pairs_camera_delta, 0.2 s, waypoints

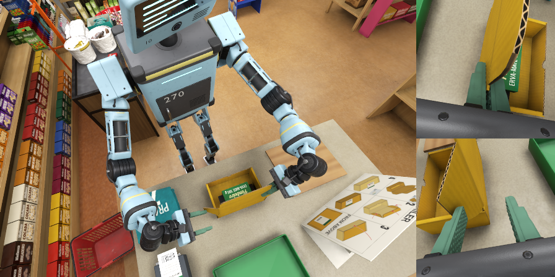R -8 315 743, 84 -1 54, 34 80 -50, 50. L 217 210 752, -61 59 53, -34 -80 49, 2. Base. Camera 951, -8 -51 -86

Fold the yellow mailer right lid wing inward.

R: position x=+12 y=-15 z=+8 rotation rx=+0.2 ry=+0.0 rz=-0.2 grip=+1 | L: position x=-1 y=+1 z=+0 rotation rx=+0.0 ry=-0.3 rz=-0.4 grip=-2
